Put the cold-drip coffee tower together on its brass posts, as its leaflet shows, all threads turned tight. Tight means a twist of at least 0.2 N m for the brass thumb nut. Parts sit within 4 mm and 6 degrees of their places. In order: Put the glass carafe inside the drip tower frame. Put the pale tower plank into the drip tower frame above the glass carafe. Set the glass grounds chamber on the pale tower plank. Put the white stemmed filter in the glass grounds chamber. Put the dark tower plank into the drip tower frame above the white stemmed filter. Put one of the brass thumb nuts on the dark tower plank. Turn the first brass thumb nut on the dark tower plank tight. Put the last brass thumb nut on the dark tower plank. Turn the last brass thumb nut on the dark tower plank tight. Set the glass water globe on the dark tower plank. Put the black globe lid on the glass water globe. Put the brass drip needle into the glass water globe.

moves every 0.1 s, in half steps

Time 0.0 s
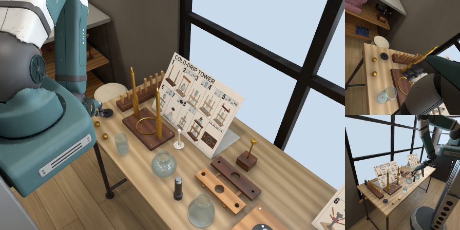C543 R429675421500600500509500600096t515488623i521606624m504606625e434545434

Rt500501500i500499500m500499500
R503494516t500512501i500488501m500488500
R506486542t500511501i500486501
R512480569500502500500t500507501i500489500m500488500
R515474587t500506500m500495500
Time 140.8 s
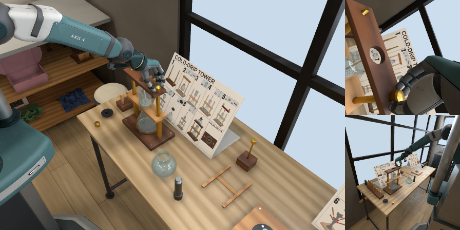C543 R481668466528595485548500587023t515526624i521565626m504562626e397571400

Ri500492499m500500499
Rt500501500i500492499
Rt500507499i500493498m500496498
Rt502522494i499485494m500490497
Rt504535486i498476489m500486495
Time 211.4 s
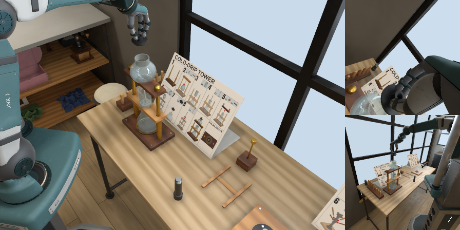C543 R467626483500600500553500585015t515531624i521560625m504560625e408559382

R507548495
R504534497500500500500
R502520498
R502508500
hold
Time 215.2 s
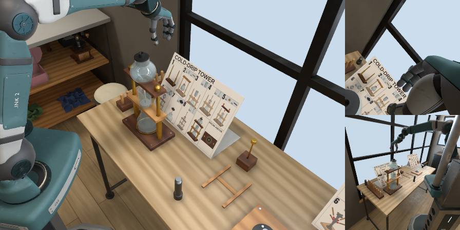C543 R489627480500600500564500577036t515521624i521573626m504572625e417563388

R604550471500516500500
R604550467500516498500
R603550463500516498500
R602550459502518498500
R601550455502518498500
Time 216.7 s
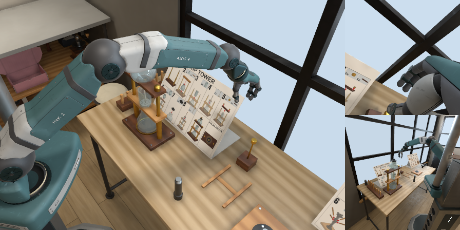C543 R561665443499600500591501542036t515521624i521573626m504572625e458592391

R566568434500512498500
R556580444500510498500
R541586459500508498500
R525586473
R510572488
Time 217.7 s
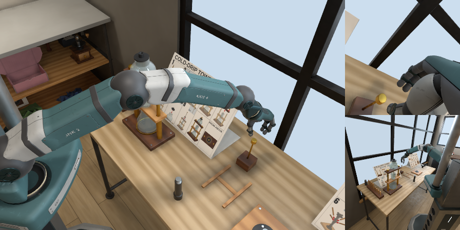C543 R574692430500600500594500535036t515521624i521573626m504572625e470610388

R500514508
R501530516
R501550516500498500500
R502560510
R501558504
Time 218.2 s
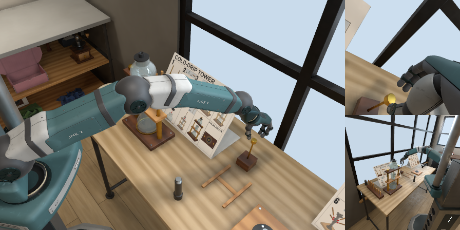C543 R574701432500600500594500535036t515521624i521573626m504572625e472616390

R500544502
R500524502
R500508500
hold
hold
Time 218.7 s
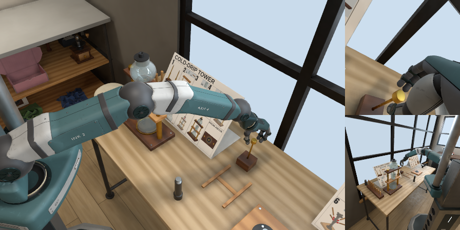C543 R574707433500600500594500535036t515521624i521573626m504572625e473620390

R500500500t500505500i500494500m500495500
hold
Rt500505500i500494500m500495500
Rt500504500i500494500m500495500
Rt500504500i500494500m500495500
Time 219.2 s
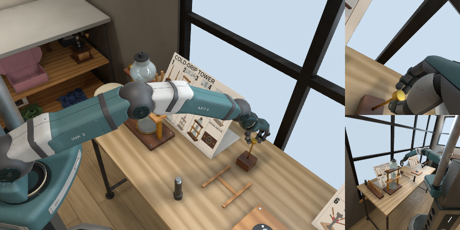C543 R574707433500600500594500535022t516527624i521564626m504565626e473620390

Rt500504500i500494500m500495500
Rt500504500i500494500m500495500
Rt499499500i500498500m500495500
Rm500494500
Rt500505499i500496499m500499499
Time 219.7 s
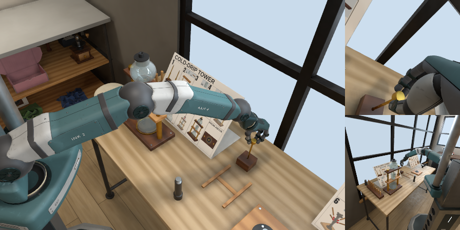C543 R574707433500600500594500535017t515527625i521560626m504559626e473620390

Rt501511498i500493498
Rt501509498i500495498
R500496500m500499499
R500480500i499495498m500498499
R500460500
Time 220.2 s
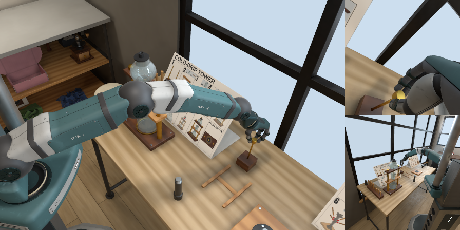C543 R574705433500600500594500535015t515530624i521559625m504561625e472619390

R500436500
R498416500t501507498
R496400501t501508498i500493498
R495390505t501509498m500497499
R488388511500498500500t501510498
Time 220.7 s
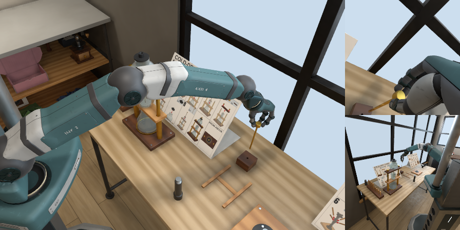C543 R573682433500600500593500536015t515530624i521559626m504560625e469607389

R480388520500496500500
R466392531500494500500
R457400539500492500500
R446410548500490502500
R440418555498488502500
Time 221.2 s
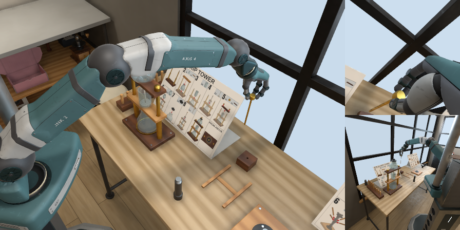C543 R563656443500600500591500542014t515530625i521559626m504560625e460593390

R432426559500488502500
R427432562500486500500
R422434560500486500500
R420434559500486500500
R419434555500486502500
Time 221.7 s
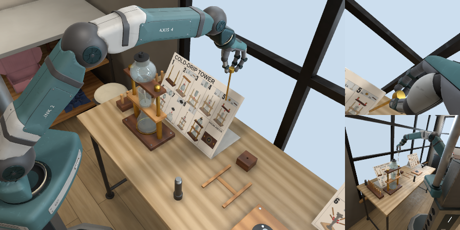C543 R544639458501600500585499553014t516530625i521559626m504560625e447581393

R417434551500486502500
R416434550500486500500
R414434548500486500500
R413432546500486502500
R413432542498486502500
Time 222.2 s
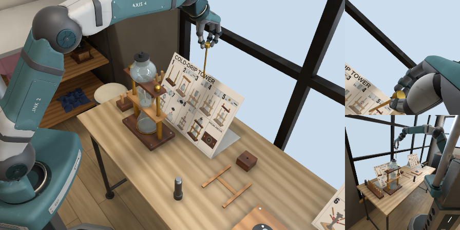C543 R523622469500600500578500563014t516530625i521559626m504560625e435572393

R412432538498484500500
R411432536500484500500
R409430535500486500500
R408430531500486502500
R408430529500486502500
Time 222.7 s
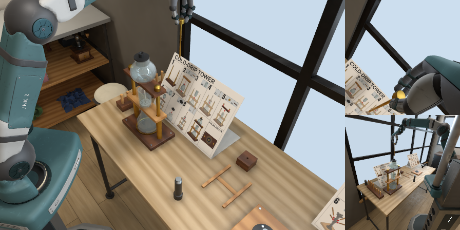C543 R503606477500600500570500572014t516530625i521559626m504560625e424566391

R407430525500486502500
R408430520500484500500
R412432518500484500500
R417442515500486500500
R425458511500488502500
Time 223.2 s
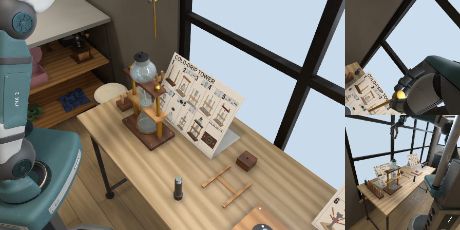C543 R479588482501600500559499581014t516530624i521559626m504560625e415562388

R438484508498490502500
R452506506498492502500
R466534505500494500500
R476552503
R486554501
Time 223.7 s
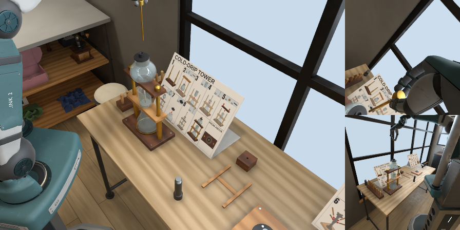C543 R469595483500600500554500584014t516531625i521559626m504560625e410560384

R494542501
R498528500
R498514500
R498504500500500500500
hold
hold
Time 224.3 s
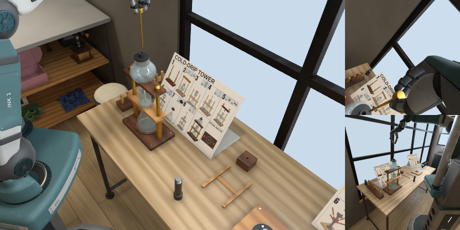C543 R469600483500600500554500584014t516531624i521559626m504560625e409559383

hold
R495508497
R491516496502498498500
R489518494
R489514494502498498500
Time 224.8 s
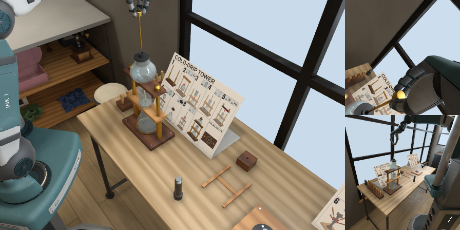C543 R467603482501600501553499585014t516531624i521559626m504560625e408559381

R493516497
R498518498
R500520500
R500518500
R500522498
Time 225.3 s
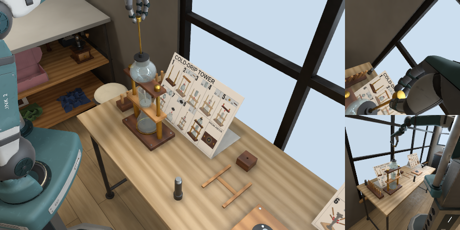C543 R467608482501600501553498585014t516531625i521559626m504560625e407558380

R500526498
R500534500
R500540500
R500550500
R500558500
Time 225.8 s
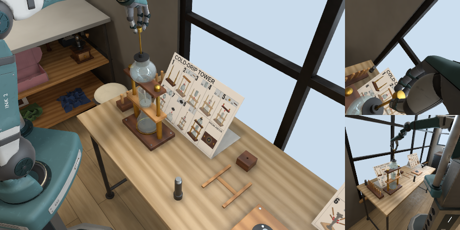C543 R467617482501600501553498585014t516531625i521559626m504560625e407558380

R500562498
R500562498
R500554500
R500546500
R498534500
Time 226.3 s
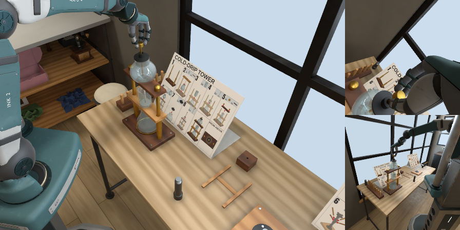C543 R467632482501600501553498585014t516531625i521559626m504560625e408559382

R498526498
R500520498
R500518500
R500520500
R500520500
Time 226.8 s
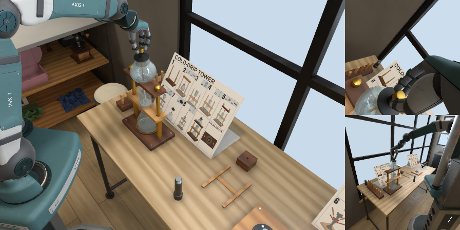C543 R467638482501600501553498585014t516531625i521559626m504560625e409560384

R500512498
R500504498
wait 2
R500498500t501507498i499494498m501498499
Rt500502500i500498500m500499500
R500496500t500499500i500501500m500501500
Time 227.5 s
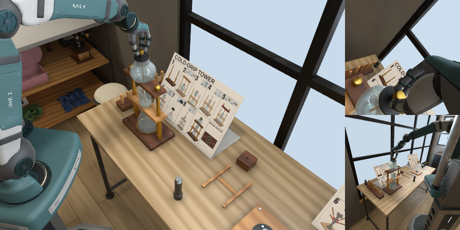C543 R467639482501600501553498585015t516530625i521559626m504561625e409560384

Rt500497500i500503500m500503500
R500498500t500495500i500505500m500505500
Rt500489500i500514500m500512500
Rt500493500i500511500m500509500
Rt500497500
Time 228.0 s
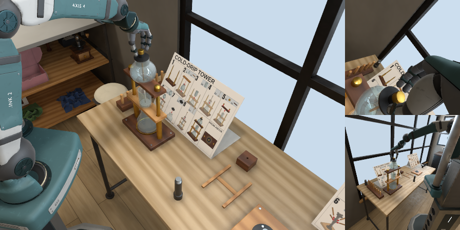C543 R467638482501600501553498585036t515520625i521572626m504572625e409560384

hold
R500498500
R500484500
R500472498
R497470496
R495476493
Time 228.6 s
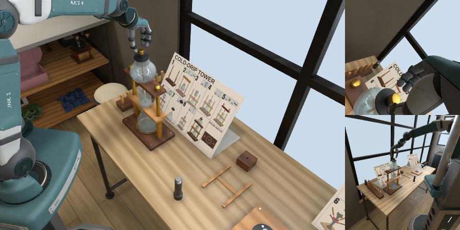C543 R467634482501600501553498585036t515521625i521573626m504572625e409559383

R491476485
R487472476
R478464464
R472456455498500502500
R469448449
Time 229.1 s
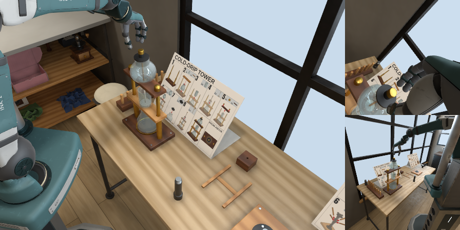C543 R462626475501600501553498585036t515521625i521573626m504572625e403557374

R471448449
R475454456498500502500
R481466465
R490480482
hold
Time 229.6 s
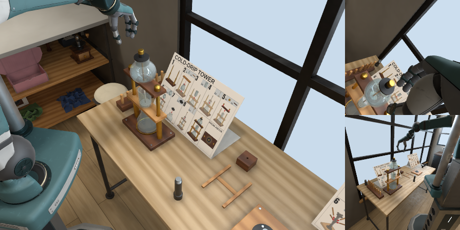C543 R456616465500600500553499585036t515521625i521573626m504572625e397555364

hold
R500500500
R500500498500500500500
hold
R500500500
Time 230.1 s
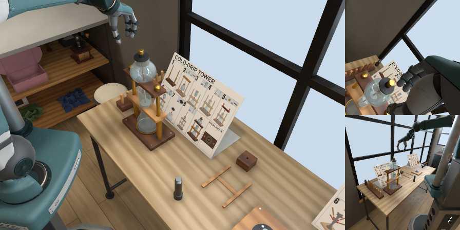C543 R456616465500600500553500585036t515521625i521573626m504572625e397555364

hold
hold
hold
hold
hold
